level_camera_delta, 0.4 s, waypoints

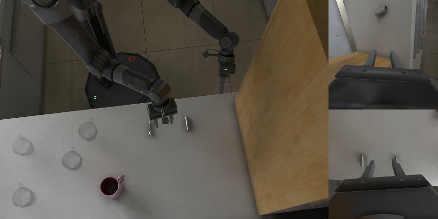R -46 1219 437, 4 97 -22, -96 -3 -27, 51. L 200 1232 595, -11 73 -67, 13 68 72, 40. Camera 1359, -3 93 38, 100 4 0

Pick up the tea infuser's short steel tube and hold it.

R590549563493518496500 L473513459476484511500
